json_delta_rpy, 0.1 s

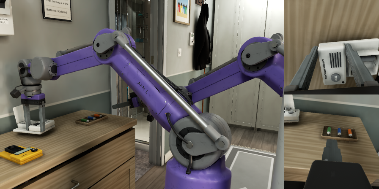R 255 646 101, -1 95 -31, 100 1 0, 0. L 7 858 41, 0 0 -100, -28 96 0, 54. Camera -568 28 356, 85 50 -19, 51 -86 0

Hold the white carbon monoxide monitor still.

{"left": {"position": {"x": -0.5, "y": -1.3, "z": 1.3}, "rotation": {"roll": 0.1, "pitch": -0.2, "yaw": -1.0}, "grip": 0.55}}
